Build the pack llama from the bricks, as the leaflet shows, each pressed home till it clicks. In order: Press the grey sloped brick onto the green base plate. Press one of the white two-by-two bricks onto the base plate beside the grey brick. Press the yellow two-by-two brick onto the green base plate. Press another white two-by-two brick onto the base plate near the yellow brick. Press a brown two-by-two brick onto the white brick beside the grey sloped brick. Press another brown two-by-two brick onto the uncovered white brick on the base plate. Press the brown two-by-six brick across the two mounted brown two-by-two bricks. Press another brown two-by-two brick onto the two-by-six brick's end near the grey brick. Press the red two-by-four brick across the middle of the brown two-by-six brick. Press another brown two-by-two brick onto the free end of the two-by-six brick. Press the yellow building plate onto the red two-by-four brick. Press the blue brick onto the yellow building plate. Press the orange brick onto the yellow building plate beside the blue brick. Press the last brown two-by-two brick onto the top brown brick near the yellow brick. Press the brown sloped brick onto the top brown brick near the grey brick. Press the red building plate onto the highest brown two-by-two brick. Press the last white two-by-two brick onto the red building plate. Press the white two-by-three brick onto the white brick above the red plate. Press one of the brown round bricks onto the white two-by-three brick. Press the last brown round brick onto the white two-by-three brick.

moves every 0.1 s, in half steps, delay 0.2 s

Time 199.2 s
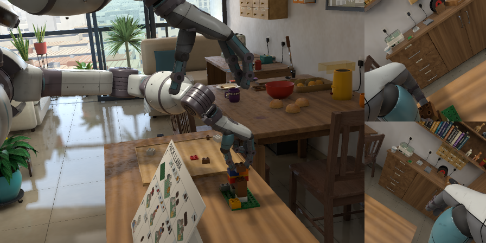C518 R508545457500600499598500519119t521486652i530630654m506630655e399490371 L536636558501600500401501483013t522465653i524419654m509445578e437580645

L500512500
L500512500
L500512500
L500514500
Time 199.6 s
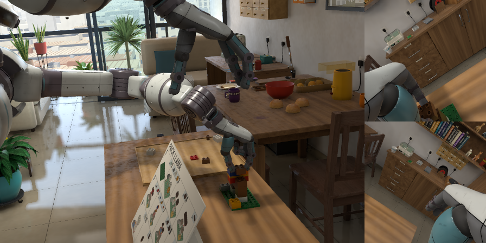C518 R508545457500600499598500519119t521486652i530630654m506630655e399490371 L536638559501600501401501483013t522465653i524419654m509445578e437581645

L500512500
L500512500
L502510501
L503512503
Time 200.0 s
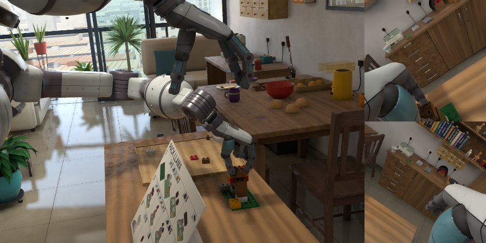C518 R508545457500600499598500519119t521486652i530630654m506630655e399490371 L536640559501600501401501483013t522465653i524419654m509445578e437582645

L505510504e500498500
L503510503
L502508501
L498510499
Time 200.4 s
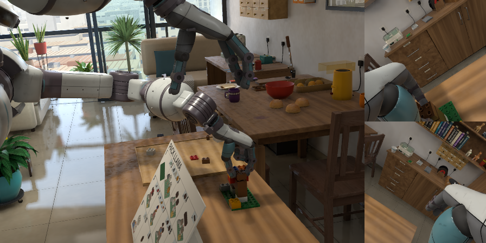C518 R508545457500600499598500519119t521486652i530630654m506630655e399490371 L536643559501600501401501483013t522465653i524419654m509445578e436583644

L498512499
L498516499
L498518499
L498518499
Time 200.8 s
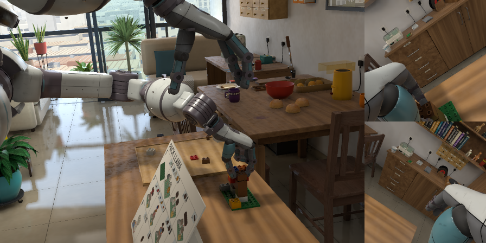C518 R508545457500600499598500519119t521486652i530630654m506630655e399489371 L536643559501600501401501483013t522465653i523419654m509445578e436583644

hold
L502502501500500500500
L500502500
hold
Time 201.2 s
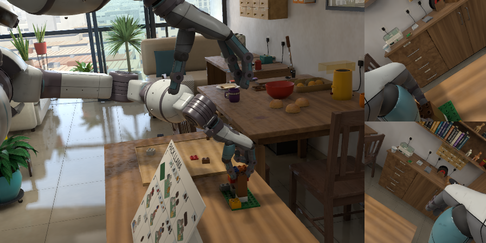C518 R508545457500600499598500519119t521486652i530630654m506630655e399489371 L536644559502600501401502483013t522464653i523419654m509445578e436584644

hold
R500500500
hold
Lt503484495i502517495
L498502499t502492498i501508498
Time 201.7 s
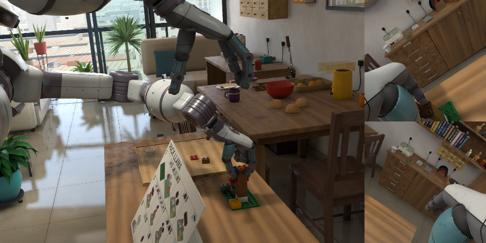C518 R508545457500600499598500519119t521486652i530630654m506630655e399489371 L536644559502600501401502483013t522465653i523419654m509445578e436584644

Lt500500501i501500500
L498500499t500501500i500499500
hold
Lt500501500i499500500
L500500500t500501500i500499500
L500492500t500506500i500495500m500500502
L500478500t500508500i499491500m500501507
L499458502i499493500m500500507
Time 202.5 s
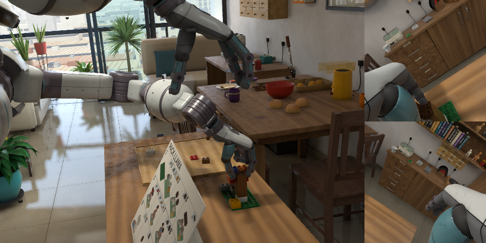C518 R508545457500600499598500519119t521486652i530630654m506630655e399489371 L536644559502600501401502483017t521467653i523416655m509445578e436584645

L500440504i499498500m500500507
L495438524m500500507e491464520
L485450551499502502500i500501500m500501506e473466540
L477470582499506502500m500500503e448476560
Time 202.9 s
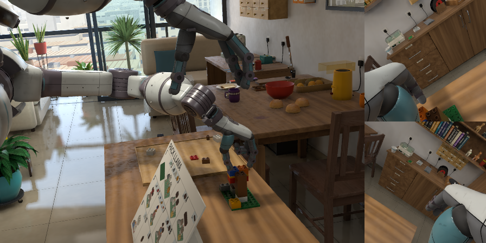C518 R508545457500600499598500519119t521486652i530630654m506630655e399489371 L536636559502600501401502483028t521475653i522408655m509445586e436581645

L470492603499506502500m500500502e432490570
L468504611500506500500e423492572
L468518611499506502500e418498568
L469520609499508502500e417496561
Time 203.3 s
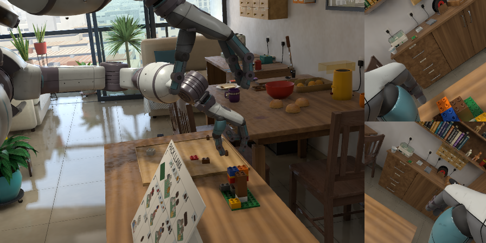C518 R508545457500600499598500519119t521486652i530630654m506630655e399489371 L531629577501600501401501486028t521475653i522409655m509446592e427576656

L469526609499508502500e417498556
L468532608500508500500e417500550
L470536607500506500500e420500545
L470536607500506500500e424496540
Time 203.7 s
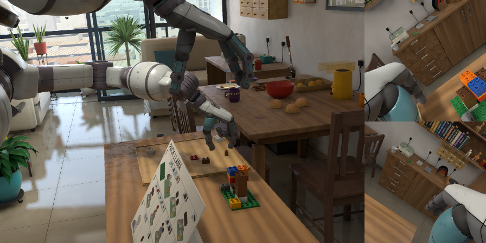C518 R508545457500600499598500519119t521486652i530630654m506630655e399489371 L524634600501600500400501492028t521475653i522409655m509446592e410575669

L469542605499506502500e426496536
L470542603499506502500
L474542600498506499500
L474548589500506500500
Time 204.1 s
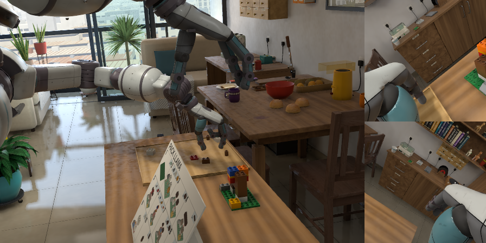C518 R508545457500600499598500519119t521486652i530630654m506630655e399490371 L518642622500600500400500497028t521475653i522409655m509446592e394575678

L479544574500504500500
L487536551500502500500
L494528528
L498518510
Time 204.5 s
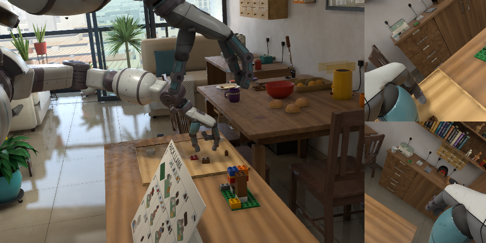C518 R508545458500600499598500519119t521486652i530630654m506630655e399490371 L513651640500600500400500500028t521475653i522409655m509446592e382576682

hold
hold
hold
L500508500
L500520500e503500499
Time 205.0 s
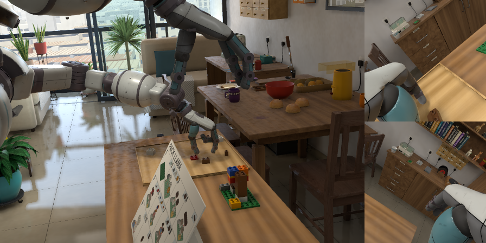C518 R508545457500600499598500519119t521486652i530630654m506630655e399489371 L512654642500600500400500501028t521475653i522409655m509446592e381576682

L500534500500498500500
L500538500
L500536500
L499524502
